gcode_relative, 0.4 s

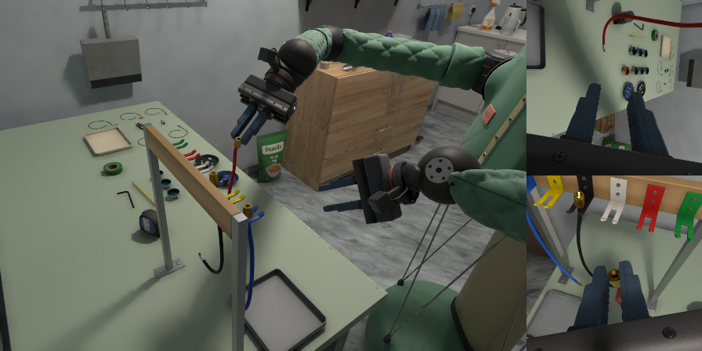R 781 343 383, 41 74 -53, 91 -35 21, 12. L 599 397 300, 76 -32 -57, 33 -57 75, 28. Camera 667 927 687, 9 -83 -55, -99 -15 5

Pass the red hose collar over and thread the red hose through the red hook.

T1 G91 G1 X32.6 Y14.5 Z9.8 A2.4 B9.3 C-18.3 S0.0
T2 G91 G1 X-10.6 Y9.7 Z-18.4 A14.1 B-3.6 C-12.5 S28.3
